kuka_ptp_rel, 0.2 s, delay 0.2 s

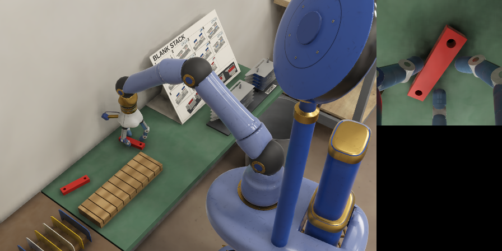R joints 7 44 4 84 -4 53 89, 596 -35 23, 0 0 -100, 0 -100 0, 44, tips 0 -29 147, 25 15 147, -27 16 146. Torso joints 516. Base. Camera -226 1026 1379, 34 -63 -70, -88 -47 -1

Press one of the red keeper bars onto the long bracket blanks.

GRIP(27.7)
SET_thumb({thumb_x 0.0, thumb_y 3.6, thumb_z 0.0})
SET_index({index_x -3.5, index_y -2.0, index_z 0.0})
SET_middle({middle_x 2.7, middle_y -2.4, middle_z 0.0})
